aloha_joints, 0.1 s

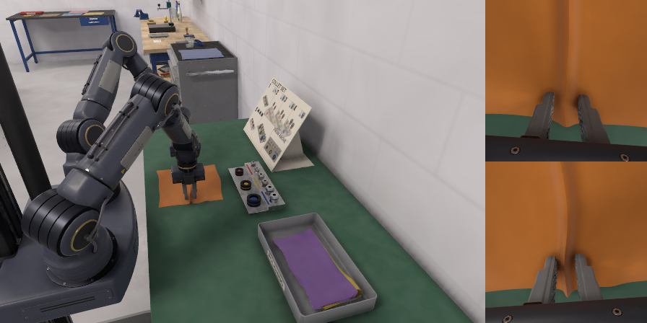R joints -47 72 3 82 -24 44 -17, 362 186 873, 0 0 -100, 100 -9 0, 20. L joints 46 37 22 112 -58 36 -76, 377 375 874, 0 0 -100, -100 9 0, 26. Torso joints 594. Base. Camera 258 -803 1596, 25 82 -51, 96 -29 0
[0.811, 0.645, 0.380, 1.963, -1.016, 0.635, -1.319, 0.24, -0.815, 1.263, 0.060, 1.427, -0.421, 0.763, -0.293, 0.18, 0.594, 0.000, 0.000, 0.000]

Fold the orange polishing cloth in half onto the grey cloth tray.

[0.815, 0.655, 0.382, 1.956, -1.009, 0.641, -1.329, 0.15, -0.814, 1.270, 0.059, 1.426, -0.422, 0.758, -0.292, 0.09, 0.594, 0.000, 0.000, 0.000]
